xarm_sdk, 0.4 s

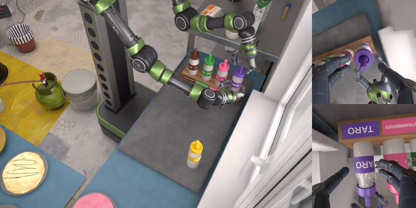R 688 65 115, -8 94 -34, -100 -8 0, 63, tips 0 -41 145, 12 39 147, -12 39 147. L 685 112 215, 0 0 -100, 93 -38 0, 59, tips 0 39 145, 12 -38 146, -12 -37 147. Base. Camera 892 -894 1137, -36 49 -79, 81 59 -1
right.set_servo_cartesian([688.5, 65.5, 114.6, 179.8, 70.4, -85.6])
right.set_gripper_position(424)
right.move_thumb(0.0, -40.7, 145.4)
right.move_index(11.5, 39.1, 146.8)
right.move_middle(-11.5, 39.4, 146.5)
left.set_servo_cartesian([685.1, 111.6, 214.8, -180.0, -0.1, 67.9])
left.set_gripper_position(398)
left.move_thumb(0.0, 38.8, 145.3)
left.move_index(11.5, -37.6, 146.4)
left.move_middle(-11.5, -37.3, 146.7)
base.move(0.0, 0.0, 0.0)

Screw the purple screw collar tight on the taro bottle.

right.set_servo_cartesian([685.4, 106.8, 100.2, 179.8, 70.3, -86.0])
right.set_gripper_position(362)
right.move_thumb(0.0, -32.7, 145.4)
right.move_index(11.5, 31.6, 146.8)
right.move_middle(-11.5, 31.4, 146.5)
left.set_servo_cartesian([684.8, 112.6, 177.3, -180.0, -0.1, 69.5])
left.set_gripper_position(348)
left.move_thumb(0.0, 34.2, 145.3)
left.move_index(11.5, -33.1, 146.4)
left.move_middle(-11.5, -32.7, 146.7)
base.move(0.0, 0.2, 0.0)
